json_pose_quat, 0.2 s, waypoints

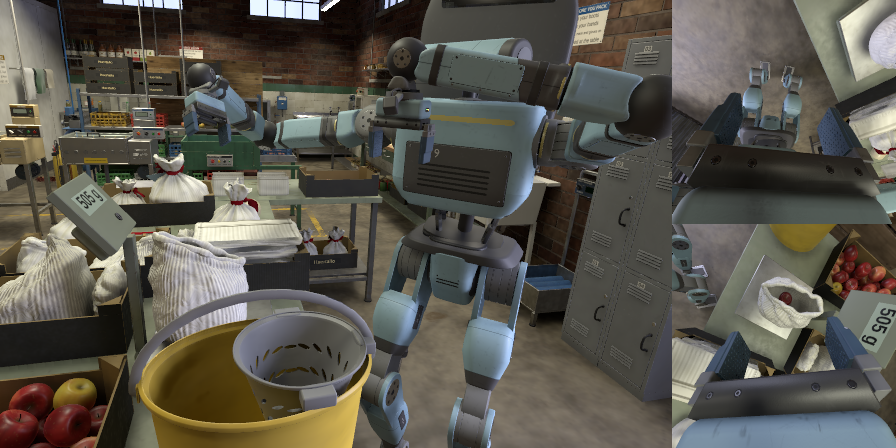R 503 -545 570, 33 48 -81, 94 -12 32, 94. L 511 -2 583, 0 0 -100, 0 -100 0, 94. Camera 1298 335 705, -81 -49 -31, -53 85 4
{"right": {"position": [0.503, -0.545, 0.570], "rotation": [0.059, -0.685, -0.662, -0.299], "gripper": 0.094}, "left": {"position": [0.511, -0.002, 0.583], "rotation": [0.000, 1.000, 0.000, 0.000], "gripper": 0.094}}

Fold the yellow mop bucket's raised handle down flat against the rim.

{"right": {"position": [0.520, -0.524, 0.578], "rotation": [0.103, -0.722, -0.598, -0.332]}, "left": {"position": [0.511, -0.001, 0.583], "rotation": [0.001, 1.000, 0.000, 0.000]}}
